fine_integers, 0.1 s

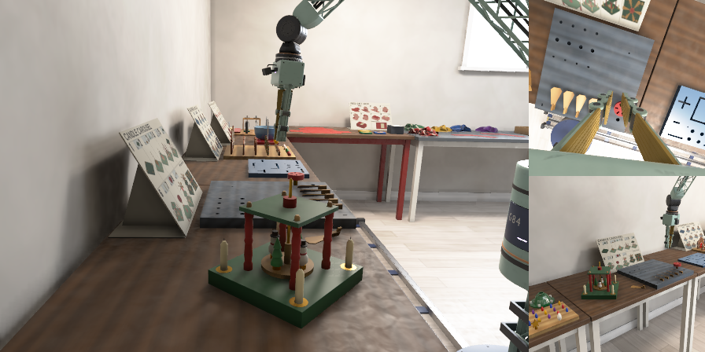R 812 -304 221, 8 2 -100, 18 -98 -1, 23. Camera 917 1035 381, -4 -97 -22, -100 3 3
81188,-30428,22101,-31119,-2795,-1256,2300

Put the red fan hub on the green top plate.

77178,-33135,21823,-31370,-1599,-474,2300
